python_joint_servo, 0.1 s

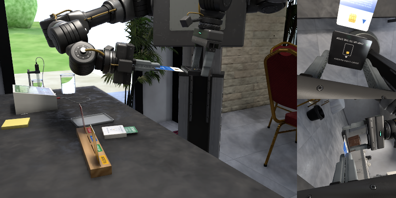R joints 68 36 -78 88 -51 58 131, 452 -74 994, -51 85 -14, 2 17 98, 0. L joints 112 12 -110 129 -55 5 -34, 376 46 981, -2 -18 -98, -86 -50 11, 69. Torso joints 736. Camera 1189 141 1085, -92 -30 -24, -30 95 -1
right.servo_j([1.182, 0.624, -1.369, 1.528, -0.890, 1.018, 2.281])
right.gripper.move(0.000)
left.servo_j([1.958, 0.212, -1.912, 2.244, -0.965, 0.083, -0.591])
left.gripper.move(0.069)
torso.move(0.736)

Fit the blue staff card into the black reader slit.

right.servo_j([1.176, 0.624, -1.366, 1.534, -0.887, 1.011, 2.283])
left.servo_j([1.959, 0.212, -1.912, 2.244, -0.966, 0.083, -0.590])
left.gripper.move(0.060)
